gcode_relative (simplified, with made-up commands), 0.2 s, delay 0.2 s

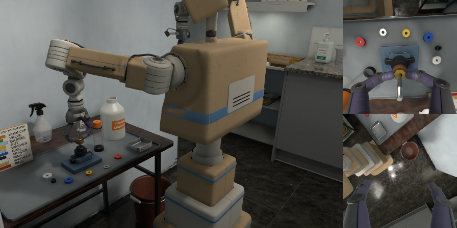R 355 -255 401, 0 0 -100, 79 -61 0, 126, tips 0 -74 146, 0 74 147. L 434 310 117, 0 0 -100, 1 100 0, 20, tips 0 18 130, 0 -18 130. Base. Camera -536 884 645, 60 -72 -35, -76 -64 2

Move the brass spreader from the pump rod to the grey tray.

T2 G91 G1 X0.5 Y-0.3 Z5.4 A0.0 B0.0 C0.0 S5.1
